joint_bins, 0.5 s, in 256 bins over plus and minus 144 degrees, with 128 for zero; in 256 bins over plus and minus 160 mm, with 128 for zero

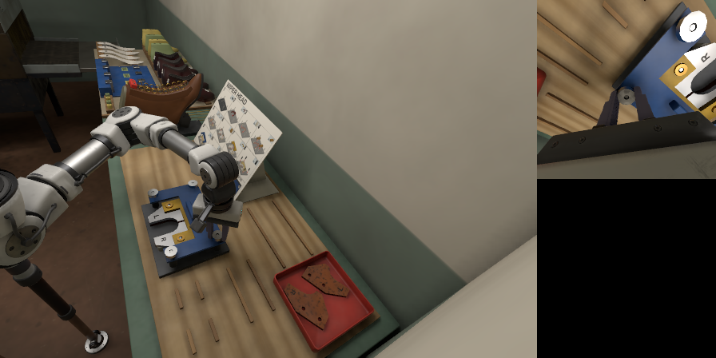R joints -53 98 76 119 76 98 54, 647 -50 87, 0 0 -100, -85 52 0, 27. Torso joints 572. Base. Camera 533 -443 649, 39 65 -65, 91 -40 15

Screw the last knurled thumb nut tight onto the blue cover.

128 128 128 128 128 128 186 0 127 128 128 128
